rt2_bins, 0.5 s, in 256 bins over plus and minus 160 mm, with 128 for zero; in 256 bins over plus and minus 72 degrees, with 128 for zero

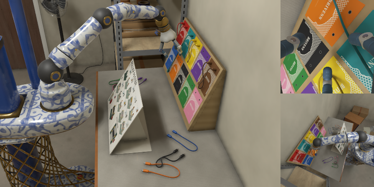R 693 292 235, 38 0 -92, 92 5 38, 76, tips 0 -46 147, 40 23 147, -40 24 147. Base. Camera 329 -1131 963, 10 81 -57, 99 -12 -1

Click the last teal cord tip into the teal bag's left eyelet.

0 132 128 126 129 129 125 119 128 128 128 128 128 128 128 128 128 128 128 128
